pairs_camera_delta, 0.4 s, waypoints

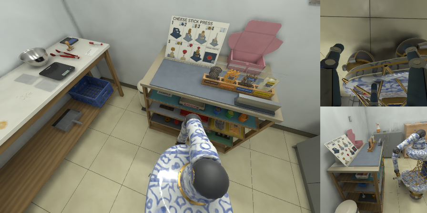R 137 476 1116, -10 79 60, 67 50 -55, 142, tips 0 -82 147, 71 41 147, -69 42 146. Base. Camera 1437, 0 -58 -82

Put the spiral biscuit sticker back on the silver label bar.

position x=-5 y=+2 z=-3 rotation rx=-0.5 ry=+0.0 rz=+0.0 thumb thumb_x=+0 thumb_y=+0 thumb_z=+0 index index_x=+0 index_y=+0 index_z=+0 middle middle_x=+0 middle_y=+0 middle_z=+0 | base forward=+0 left=+0 turn_left=+0.0
